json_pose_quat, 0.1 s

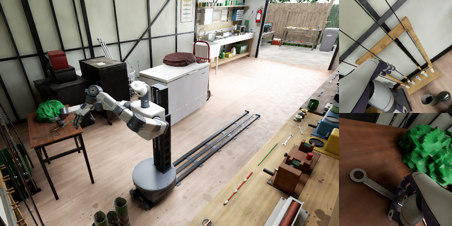R 565 -751 716, 1 -3 -100, 26 -96 3, 6, tips 17 34 106, 18 64 108, 6 45 63, -10 43 56, -22 42 51. L 569 59 1128, 0 0 -100, -100 0 0, 96, tips 15 12 123, 21 -106 124, 4 -106 125, -13 -107 122, -28 -104 102. Base. Camera 905 1229 1792, -59 -65 -48, -73 68 -1
{"right": {"position": [0.565, -0.751, 0.716], "rotation": [0.016, 0.991, 0.133, 0.002], "gripper": 0.006, "thumb": [0.017, 0.034, 0.106], "index": [0.018, 0.064, 0.108], "middle": [0.006, 0.045, 0.063], "ring": [-0.010, 0.043, 0.056], "little": [-0.022, 0.042, 0.051]}, "left": {"position": [0.569, 0.059, 1.128], "rotation": [0.000, 0.707, -0.707, 0.000], "gripper": 0.096, "thumb": [0.015, 0.012, 0.123], "index": [0.021, -0.106, 0.124], "middle": [0.004, -0.106, 0.125], "ring": [-0.013, -0.107, 0.122], "little": [-0.028, -0.104, 0.102]}, "base": [0.000, 0.000, 0.000]}

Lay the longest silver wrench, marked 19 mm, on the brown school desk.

{"right": {"gripper": 0.016, "thumb": [0.016, 0.025, 0.106], "index": [0.017, 0.070, 0.108], "middle": [0.006, 0.044, 0.067], "ring": [-0.010, 0.043, 0.059], "little": [-0.022, 0.041, 0.054]}, "left": {"position": [0.569, 0.058, 1.128]}}
